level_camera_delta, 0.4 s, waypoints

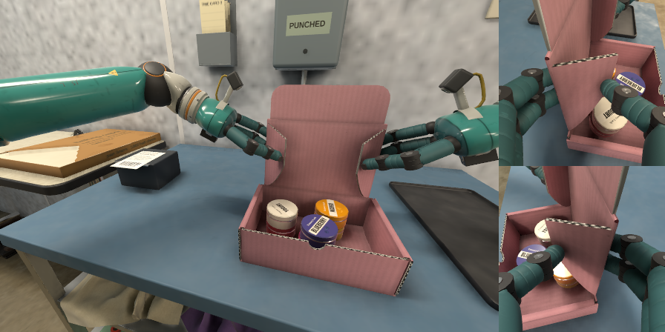R 203 116 300, -80 47 37, 43 1 90, 32, tips 0 -25 146, 12 24 146, -12 24 146. L 45 115 343, 88 47 -10, -11 0 -99, 33, tips 0 26 146, 12 -24 147, -12 -24 147. Base. Head 16 23. Camera 265, 0 40 92, 100 0 0

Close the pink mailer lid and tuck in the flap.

R500500502500500500497t500500500i500496500m500496500 L501500502500500500496t500501500i500505500m500502500 B500500500
